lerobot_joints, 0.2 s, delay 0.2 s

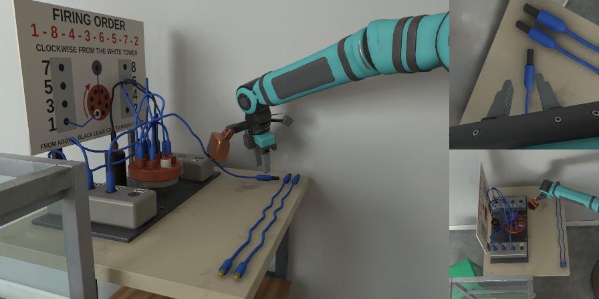R joints 52 20 88 -18 64 -70, 515 -683 849, -12 -30 -95, -43 88 -22, 38. Camera 571 387 1142, 5 -97 -22, -100 -5 0
{"j1.pos": 52.0, "j2.pos": 19.5, "j3.pos": 87.9, "j4.pos": -18.3, "j5.pos": 63.9, "j6.pos": -69.6, "grip.pos": 34}

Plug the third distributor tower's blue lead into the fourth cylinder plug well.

{"j1.pos": 51.5, "j2.pos": 19.0, "j3.pos": 91.7, "j4.pos": -21.8, "j5.pos": 58.6, "j6.pos": -69.4, "grip.pos": 34}
